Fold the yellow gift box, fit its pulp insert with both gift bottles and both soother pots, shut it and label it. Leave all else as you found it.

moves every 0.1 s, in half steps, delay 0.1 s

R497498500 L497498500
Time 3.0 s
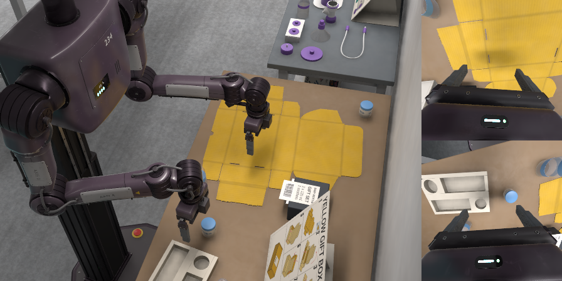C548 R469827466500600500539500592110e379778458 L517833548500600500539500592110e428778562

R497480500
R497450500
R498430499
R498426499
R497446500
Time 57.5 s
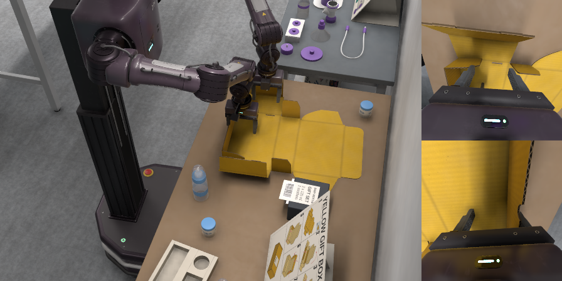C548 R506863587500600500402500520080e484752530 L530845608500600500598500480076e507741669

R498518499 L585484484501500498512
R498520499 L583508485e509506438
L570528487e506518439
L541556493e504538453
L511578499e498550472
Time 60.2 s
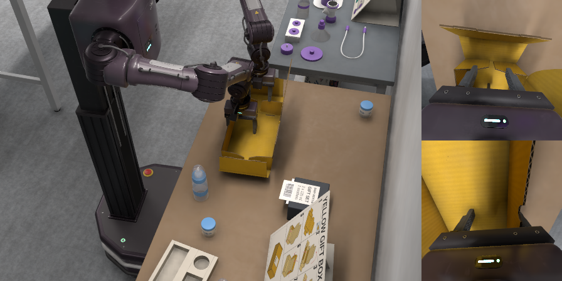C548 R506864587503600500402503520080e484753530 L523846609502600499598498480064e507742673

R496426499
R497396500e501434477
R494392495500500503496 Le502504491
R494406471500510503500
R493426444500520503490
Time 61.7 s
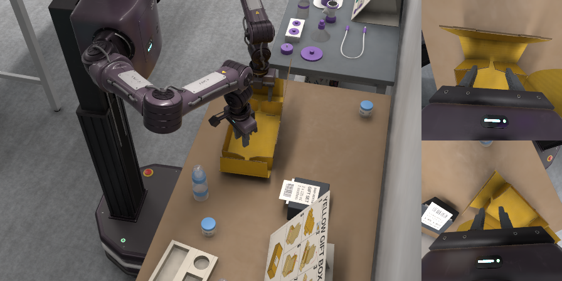C548 R505824536505600508451495587024e454731481 L523846609501600499598499480064e507741673

R516512405517582496500e422518458
R516524415520572496507
R511556451525544495500
R506588490528514495521
R504602517529498494500
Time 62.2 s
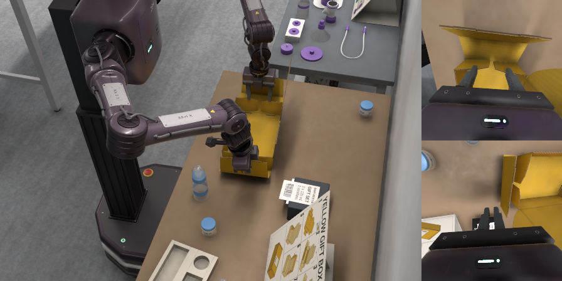C548 R509831513517596520515477596009e434739471 L523846609501600500598499480064e507742673

R505594531528494492500e516540506
R502558525518496495500
R501518511505498497500
R500502506
hold
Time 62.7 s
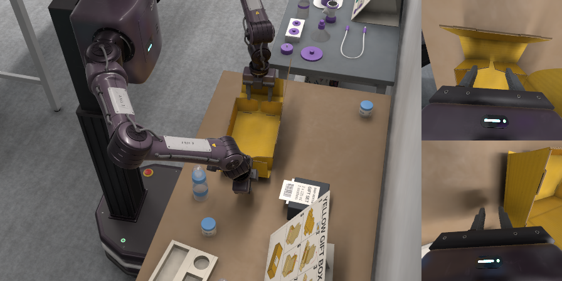C548 R510850517520590538513459590030e435747471 L523846609501600500598499480064e507741673

hold
hold
R502498504
R503500505
R503500505
hold
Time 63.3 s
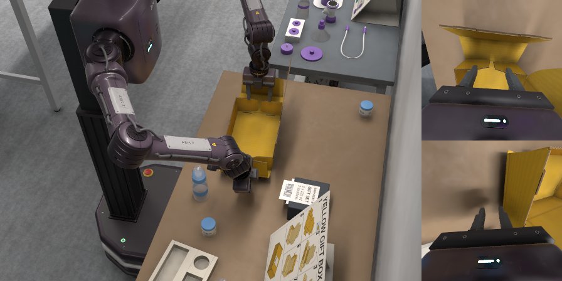C548 R510850517521590538512459590030e435747471 L523846609501600500598499480064e507741672

hold
R509502524523498504510
R517506547546496508518
R519510557550496509500
R518508558543498506521
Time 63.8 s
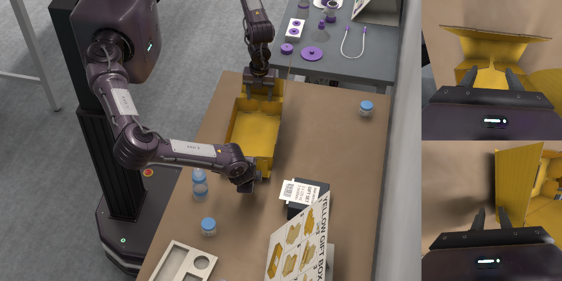C548 R512851524516581557513441580030e438750473 L523846609501600500598499480064e507741672

R514492557522498496500
R511476552501500487511
R508472552479502482500e484482491
R505476552463504476507e495478493
R505486555456508475500e506484500
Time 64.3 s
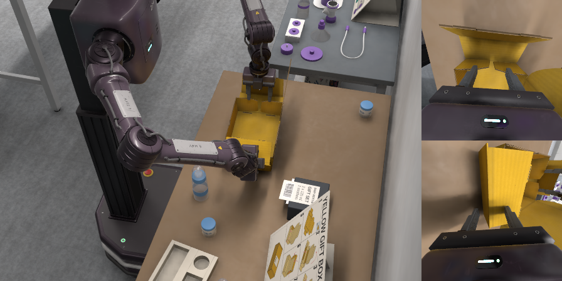C548 R516847538523576561507437577064e439753474 L523846609501600500598499480064e507741673

R508494552454512476488
R507506535452514479500
R505518515451516483482
R505530504451520486500
R504540498451520489470e576526556
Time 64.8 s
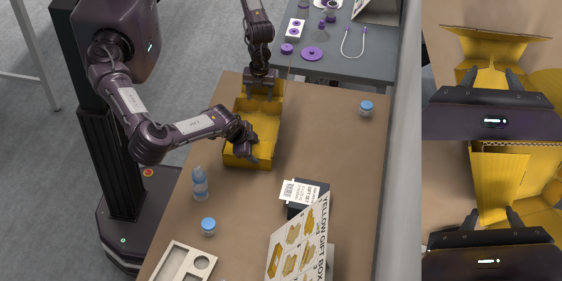C548 R517847547545588519509475596058e446752477 L523846609501600499598499480064e507741672

R501550490461516495500e565528554
R499554492474512499500e547530546 L496520505
R497540492486508501500
hold
hold
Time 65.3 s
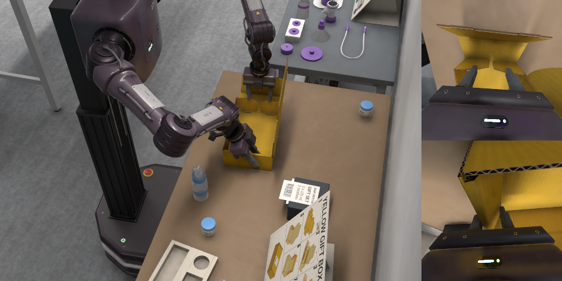C548 R518857545549587490520500598035e460758488 L523846609501600499598499480065e507742672

hold
R498502499
R498502499500500500489
R497508495
R495512490
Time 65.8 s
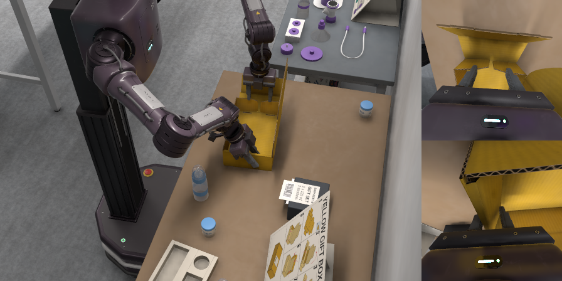C548 R518857545549586491520499598035e460759488 L523846609501600499598499480065e507742672

R495510490
R496506489496502502472
hold
hold
R498506493
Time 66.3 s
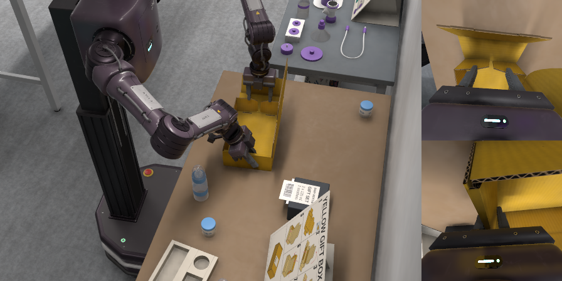C548 R517858544550586492520498598021e458759487 L523846609501600499598499480065e507742672

R498506493
R498506496
R498504499
hold
hold
R499516502
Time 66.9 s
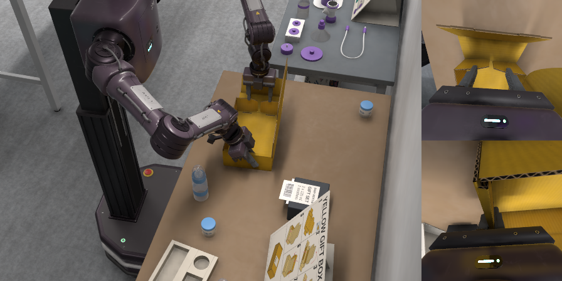C548 R517858543549586489521500598009e458758487 L523846609501600499598499480065e507742672

R499526502
R499536502
R499546502
R498550499
R498554499
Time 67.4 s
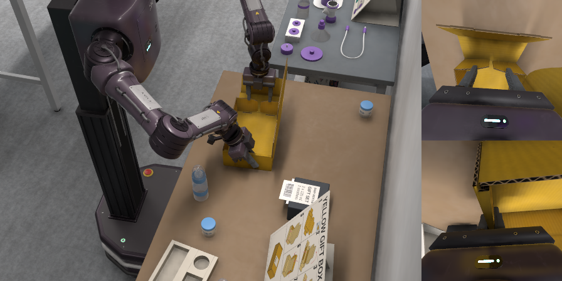C548 R517859543550586489520500598009e459759487 L523846609501600499598499480065e507742672

R497550500
R497542500500500503510
R497540500500500503503
hold
hold
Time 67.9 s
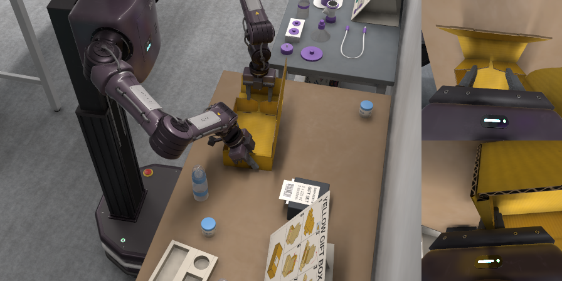C548 R517861543550586490520500598009e459760488 L523846609501600499598499480065e507742672

R497540500500500503495
R498528499500500500488
R500518500e506500505
Re506500505
R500516500
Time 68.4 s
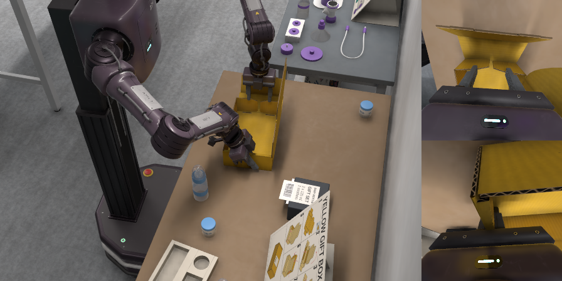C548 R517861543548587490520500598009e459760488 L523846609501600499598499480064e507742672

hold
hold
L488476505502502501500
L481434507
L485408511500494500500e488450532
L487412521499484502487e483454541
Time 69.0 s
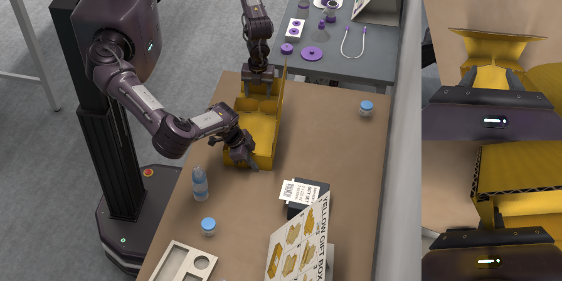C548 R517861543548587490520500598009e459760488 L521840610500600500598500480066e506738675

L501440533495460503500e478478550
L516470543490434502475e472500563
L522490548489422504500e469512563
L523496549488420505464e466516560
L524498548489418504500e464518556
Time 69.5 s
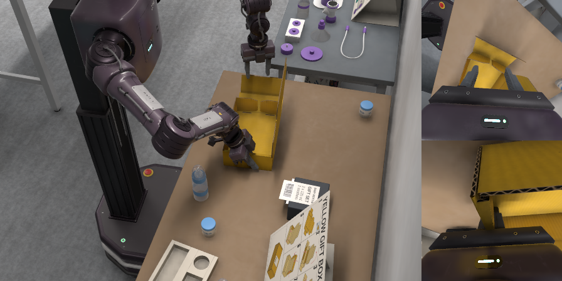C548 R517861543548587490520500598009e459760488 L522826620500600493597501525053e499734690

L524498548489418504479e462514552
L526496546487420502500e461512548
L526498546487420502493
L523512544486426504500
L519530536482438505507
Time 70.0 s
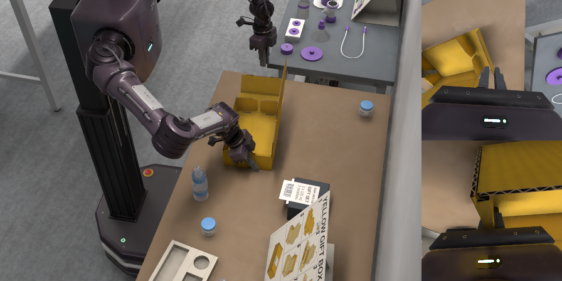C548 R517861543548587490520500598009e459760488 L529825633506598483551511585011e488737705

L511558518478464507500
L500584497475490507520
L496596480472502505500e503532497
L492590472472506505500
L494552479
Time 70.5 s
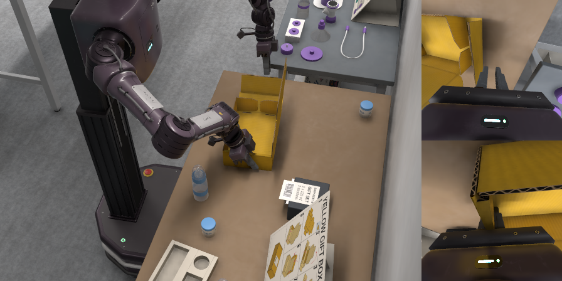C548 R517861543548587490520500598009e459760488 L532842636506593465523533592023e482745710

L497518492494502500500
hold
L497500497
hold
hold
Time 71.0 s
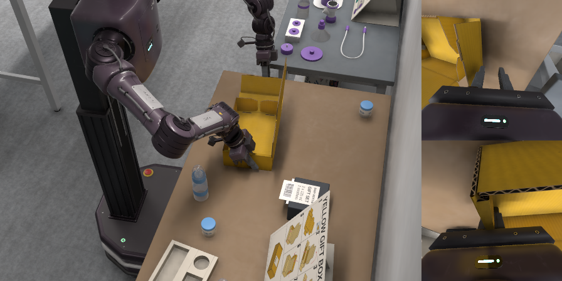C548 R517861543548587490520500598009e459760488 L531849634504590458524540588031e483748709

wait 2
L500500497
L501500496
hold
L500500497
hold
L498500499
L498504487490502505508
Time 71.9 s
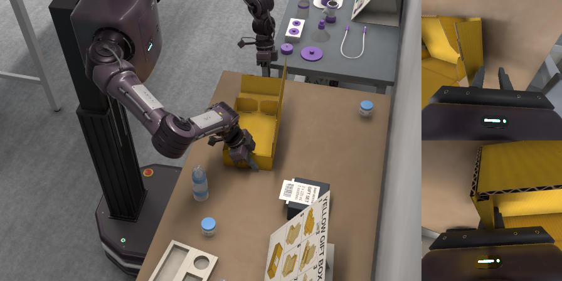C548 R517861543547587490520500598009e459760488 L531849634504590458524540588031e483748709

L499510467473502516500
L498514453462502525517
L497516449458504527500
L495506448467502519512
L495490451485500508500
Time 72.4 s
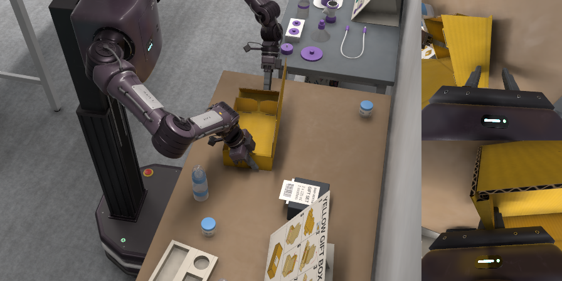C548 R517861543547587490520500598009e459760488 L531853624487574434516567572048e486754705

L491478452497500495506
L489470455506500478500
L484472457515498468506
L484478454523494464500e502480504
L486490453529492464503e514486491
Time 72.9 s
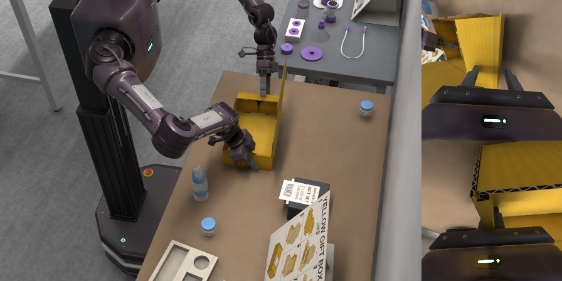C548 R517861543547587490520500598009e459760488 L528846612499577436526561574060e486754705

L490498457532490464500
L492508467533488465488
L497514482533484465500
L501524496535482469484
L503536500538480475500
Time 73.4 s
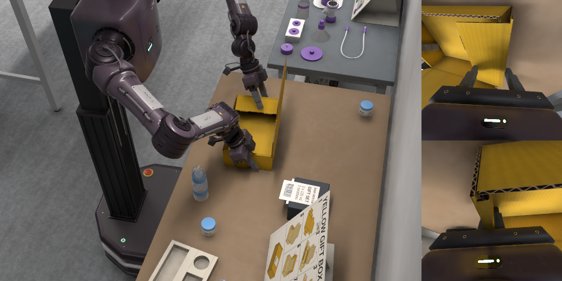C548 R517861543547588490520500598009e459760488 L526847603534587464531526592063e492754698

L503546503534482479476
L505554507525488487500e528528434
L502542510515492495500e514520459
L503524508
hold
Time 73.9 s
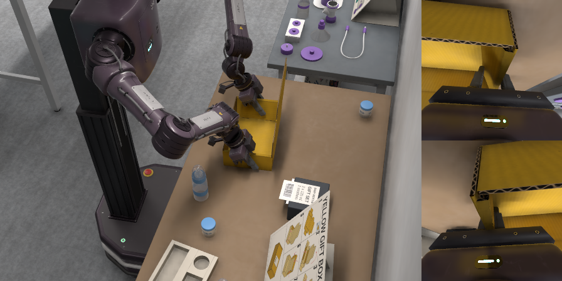C548 R517861543547588490520500598009e459760488 L527857605549586489521500598034e500761682

hold
L500502503
hold
L500504503501500498490
L503510508503500500500
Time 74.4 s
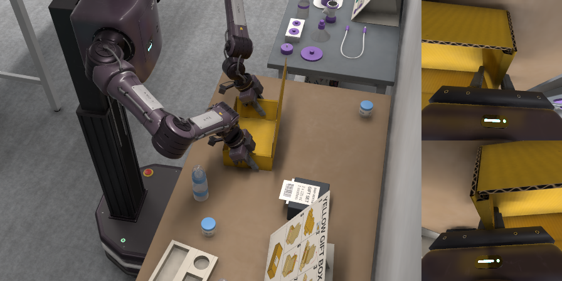C548 R517861543547588490520500598009e459760488 L527857605549586489521500598034e500762682

L503512508502500501466
L502508507
hold
hold
L502508507
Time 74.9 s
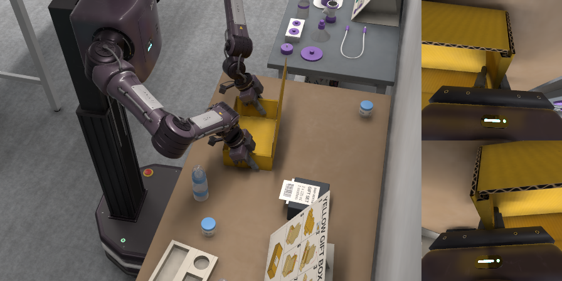C548 R517861543547588490520500598009e459760488 L528858606549586487521503598022e499761683

L502508507
L502506507
L500506506
L500504500
hold
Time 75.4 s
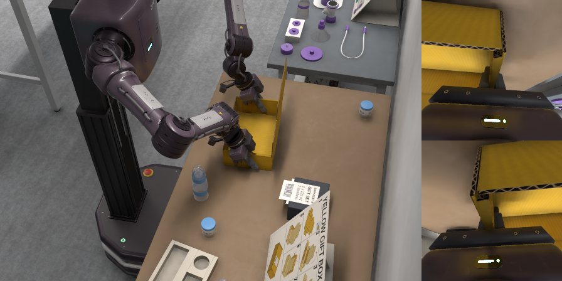C548 R517861543547588490520500598009e459760488 L528858607549586490520500598009e499761684

hold
L498516499
L498528499
L498536499
L498546499
L500550500
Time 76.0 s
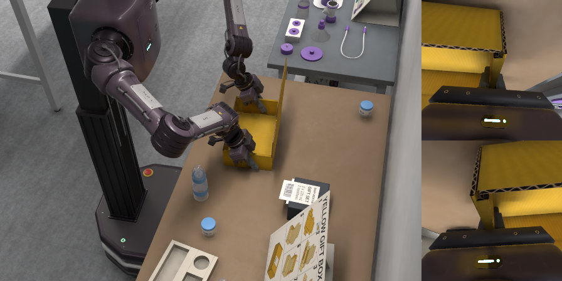C548 R517861543547588490520500598009e459760488 L528858607550586490520499598009e499762683

R503502500500500500500 L503502500500500500500
hold
L503494500502500501500
hold
hold
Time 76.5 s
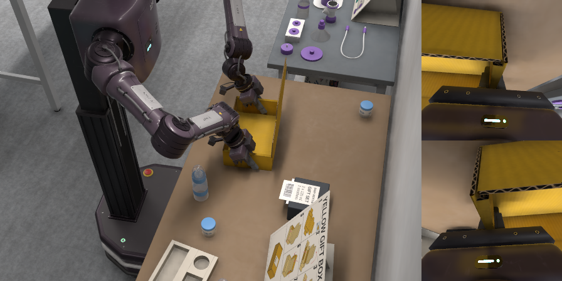C548 R517861543547588490520500598009e459760488 L528859607550586490520499598009e499763683

hold
R496502499500500500515 L494504500
L496510499
hold
R496496502
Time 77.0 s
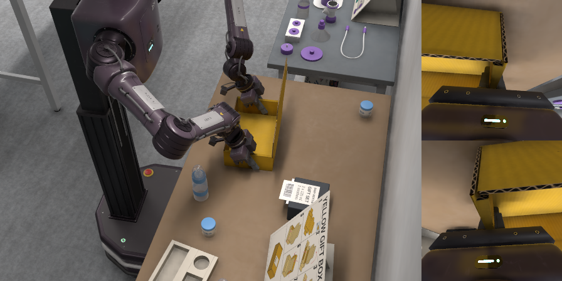C548 R517861543547588490521500598009e459760488 L529860607550586490521499598009e499763683

R478462504500500503500
R459424507500500506500e490468481
R455404509500498506500e492458482
R457402510501496508503e495458488
R471398512498484514500e501454493
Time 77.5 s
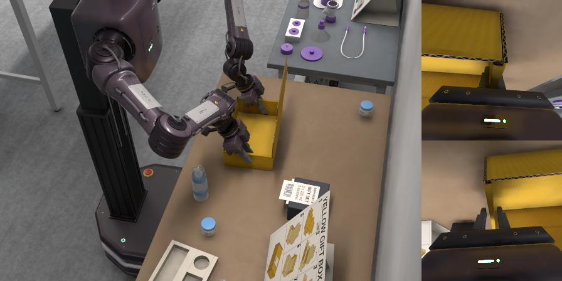C548 R510848544544589491520500598024e457754484 L529860607550586490521499598009e499763683

R485396511497472519505e503444497
R495394512494462522500e507434501 Le504500493
R502394513493456523504e511418509
R505394515493454526500e514394520
R504394514493452526504e509386529
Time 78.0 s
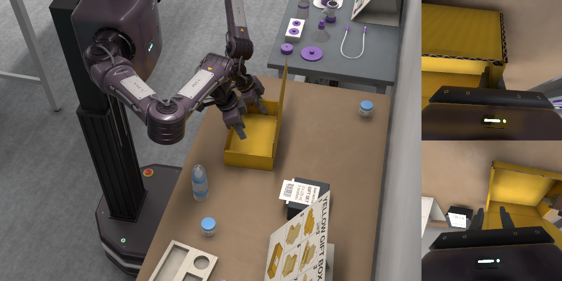C548 R506820547530595498492504600036e457737483 L529860607550586490520499598009e499762683

R505392512493452526500e502386537
R509394514495448524503e501386551
R524400518493440523500e503384572
R541410523493434520500e512398590
R564438527495428514500e528436596
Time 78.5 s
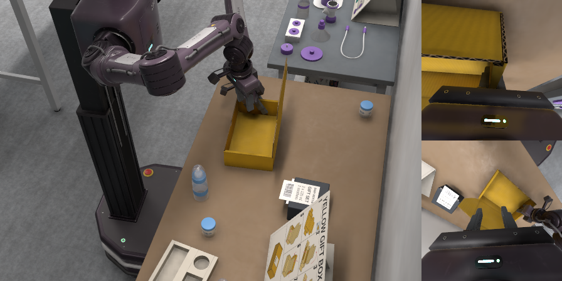C548 R510792551507600501444503583043e458706495 L529860607551586490520499598009e499762683

R583466530498424509500e542468598
R593484531499422504500e549488602
R590492531502428501500e545502598
R555498519501456498500
R517500505500484497500
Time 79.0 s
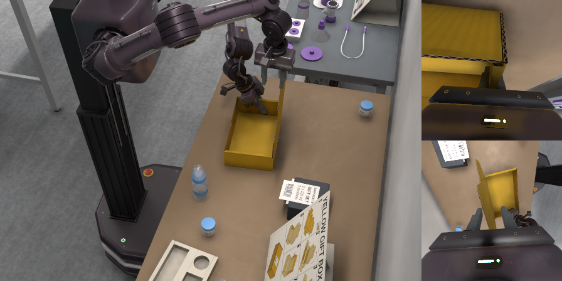C548 R532782559497600500404497527043e468696522 L529860607551586490520499598009e499762683

hold
hold
hold
hold
R496500499
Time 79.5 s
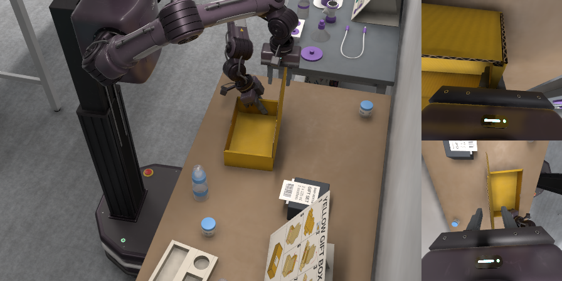C548 R534782559499600500402499520043e468696524 L529860607551586490520499598009e499762683

R494500495
R495500496
hold
hold
R498534499500500500497
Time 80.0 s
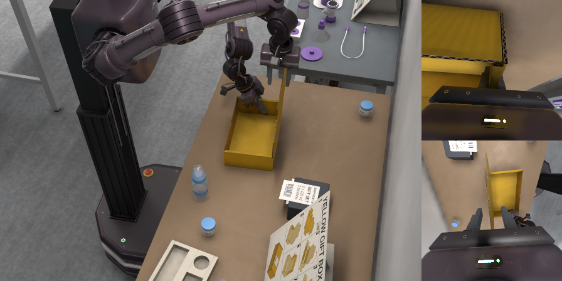C548 R534782559499600500402499520043e468696524 L529860607551586490520499598009e499762683

R498568499500500500482
R497576497
R497564497500500500467
R496560499
R497556500
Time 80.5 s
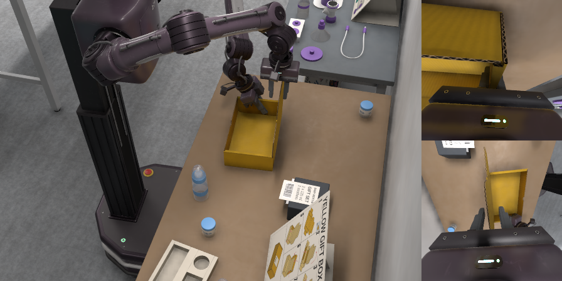C548 R534797559498600500402498520025e473704522 L529860607551585490520499598009e499763683

R497534500
R504510498500500497500
R536504492498500485500e505502510
R570510484495500472500
R585520482494500468500e516532503
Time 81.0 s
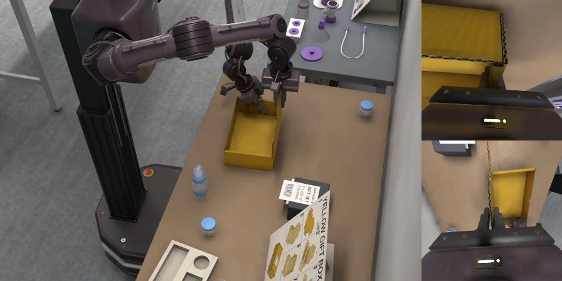C548 R537806558503600499402503520010e475708522 L529860607551585490520499598009e499762683

R584534480494500468500e520546499
R578548483493500465500e521556494
R571560483493500465500e519560493
R561568485493500465500
R553572488492500467500e515564498
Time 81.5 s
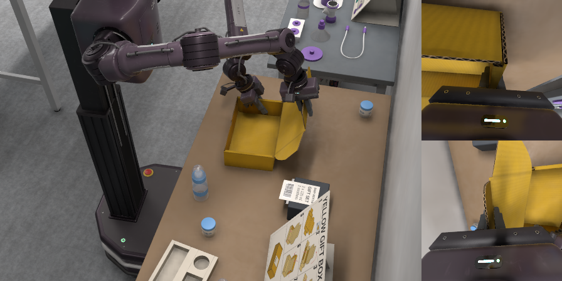C548 R560814554533594493408533519011e479718521 L529860607551585490520499598009e499762683

R540578490492500467500e512578489
R531582492493498465500e509586484
R515584495492498467500e503590481
R501560498496500478500e498566487
R494526500
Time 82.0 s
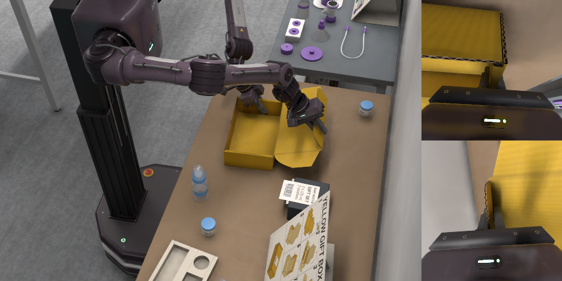C548 R572834551560579487423561516010e482738518 L529860607551585490521499598009e499762683

R493506502500498497500
hold
hold
R498498499500500500500 L498498499500500500500
hold
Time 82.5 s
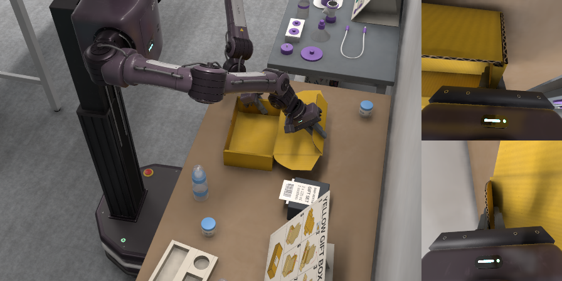C548 R572837551564576487425565515010e481741517 L529860607551585490521499598009e499762683

hold
hold
hold
R496514502500500494500 L500504500
R493532505499500489500 L501508498
R485554508496500480500e497554500 L503508500502500501500
